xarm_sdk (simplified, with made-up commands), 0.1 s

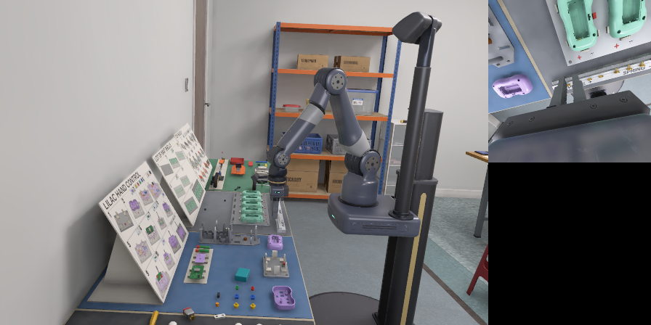R 414 149 45, 0 0 -100, -1 -100 0, 14. Base. Camera 542 1524 582, 0 -97 -24, -100 -1 4
arm.set_servo_cartesian([414.0, 149.1, 45.4, 179.8, 0.2, -0.6])
arm.set_gripper_position(106)
base.move(0.0, 0.0, 0.0)

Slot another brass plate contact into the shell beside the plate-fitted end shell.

arm.set_servo_cartesian([400.7, 157.4, 41.9, 180.0, 0.4, -0.6])
base.move(0.0, 0.2, 0.0)
